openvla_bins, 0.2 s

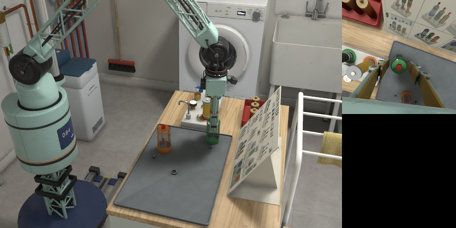R 184 35 1616, 2 83 55, -10 55 -83, 74. Base. Camera 1035, -2 -83 -55

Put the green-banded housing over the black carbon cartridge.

128 127 128 128 128 128 69 128 128 128
